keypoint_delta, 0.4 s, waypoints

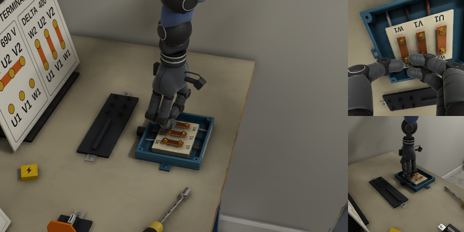R 5 886 1150, -3 100 2, -53 0 -85, 6, tips 0 -15 159, 15 13 159, -15 13 159. Base. Camera 1718, 1 60 80, 100 -2 0

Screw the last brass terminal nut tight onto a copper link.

R501502500498501494504501505t500505500i500496501m500495501 B500500500
